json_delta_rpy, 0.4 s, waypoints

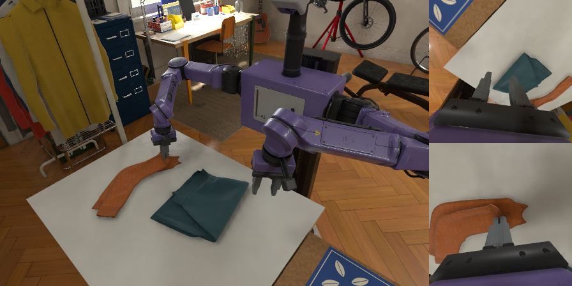R 401 -360 851, 8 -7 -99, -90 42 -10, 3. L 460 158 1033, 0 -17 -99, 63 -77 13, 40. Base. Camera 904 400 1567, -58 -54 -60, -65 76 -5

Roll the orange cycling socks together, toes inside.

{"right": {"position": {"x": -14.1, "y": 5.6, "z": -17.3}, "rotation": {"roll": 2.1, "pitch": 0.9, "yaw": -2.7}, "grip": 0.00}, "left": {"position": {"x": -0.2, "y": -0.7, "z": -0.2}, "rotation": {"roll": -0.4, "pitch": -0.1, "yaw": -0.8}}}
